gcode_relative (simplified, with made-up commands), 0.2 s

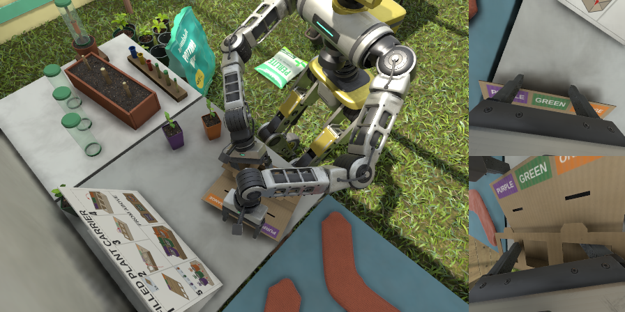R 458 204 42, -2 53 -85, 55 -70 -45, 109. L 573 312 40, 16 9 -98, 50 -86 0, 90. Base. Camera 724 541 882, -25 -45 -86, -87 49 0

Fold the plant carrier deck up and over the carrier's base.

T1 G91 G1 X0.0 Y0.0 Z0.0 A0.0 B0.0 C0.0 S110.0
T2 G91 G1 X-7.7 Y-4.7 Z22.4 A-2.1 B3.8 C-0.1 S90.0
